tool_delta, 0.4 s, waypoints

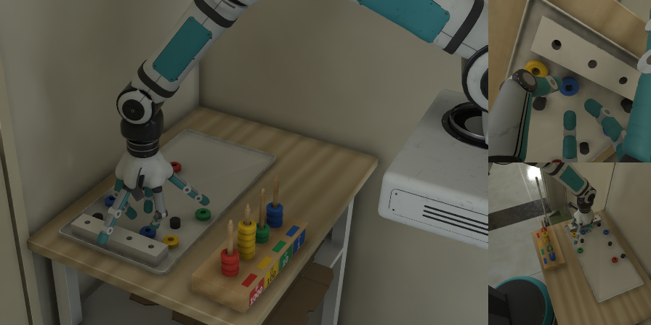R -162 861 1162, 0 100 0, -59 0 81, 41, tips 0 -28 147, 112 -36 130, 17 23 147, -16 23 147, -112 -36 130. Base. Camera 915, 2 53 85, 100 -3 0

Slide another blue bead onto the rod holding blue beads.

R500502536500500500507t500497500i500500500m502502500r498502500l499500499 B500500500
